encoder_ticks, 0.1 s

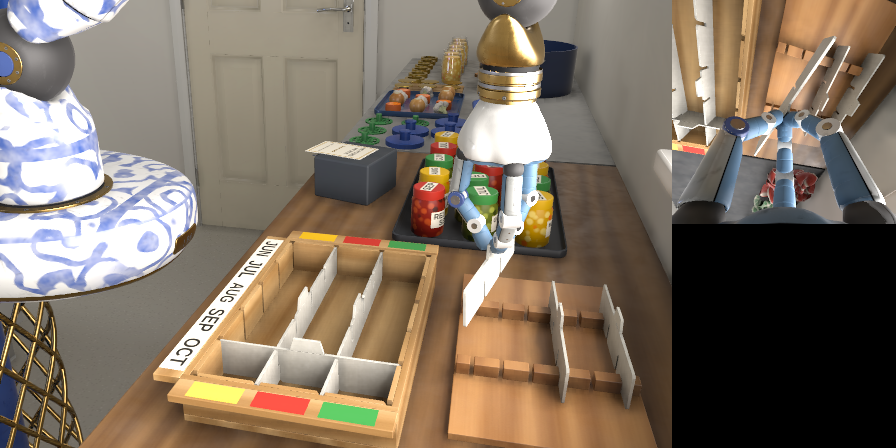R joints -10 46 -22 76 18 61 -1, 621 -30 139, 1 0 -100, 97 -24 1, 0, tips 0 -9 146, 5 4 145, -6 4 145. Torso joints 582. Base. Camera 611 -691 427, -22 89 -39, 97 24 0
1930,2569,1794,2911,2254,2744,2039,0,0,-9,146,5,4,145,-6,4,145,582,0,0,2048

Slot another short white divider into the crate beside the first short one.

1915,2537,1771,2963,2263,2730,2105,0,0,3,140,-8,-4,135,7,-4,136,582,0,0,2048
